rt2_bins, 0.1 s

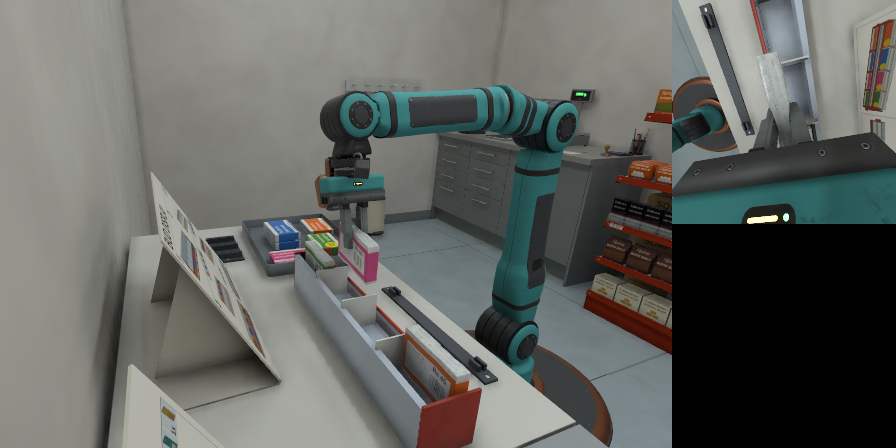R 620 -108 178, 7 20 -98, 93 -36 0, 17. Base. Camera 1144 365 455, -67 -67 -33, -72 70 3

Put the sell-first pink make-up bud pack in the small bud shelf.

0 128 128 123 128 128 126 217 128 128 128
